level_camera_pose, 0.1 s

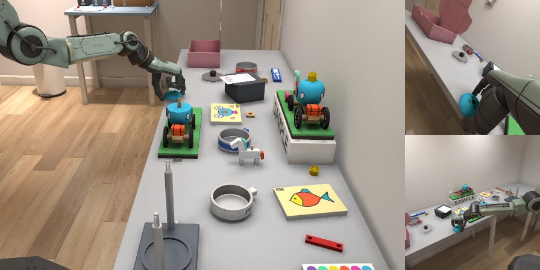R -113 541 1274, 13 99 5, 92 -14 37, 38, tips 19 19 148, 19 99 150, 8 53 77, -13 50 69. Base. Camera 558, 0 49 87, 100 0 0
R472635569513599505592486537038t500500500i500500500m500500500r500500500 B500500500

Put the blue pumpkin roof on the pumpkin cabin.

R472632568513599505592485537023t500510499i501489499m500502498r500501498
